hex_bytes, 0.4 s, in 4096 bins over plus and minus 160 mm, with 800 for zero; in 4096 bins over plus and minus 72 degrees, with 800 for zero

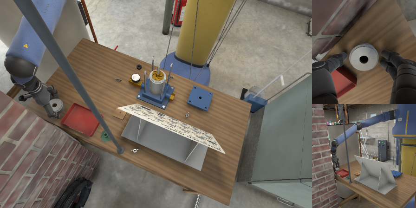R -468 877 378, 1 100 0, -36 0 93, 96, tips 0 -60 176, 15 58 178, -15 58 178. Base. Camera 900, 5 91 42, 100 -6 0

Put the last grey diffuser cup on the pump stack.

80380581080080080065880083B8068007CB7FF8007CB800800800800
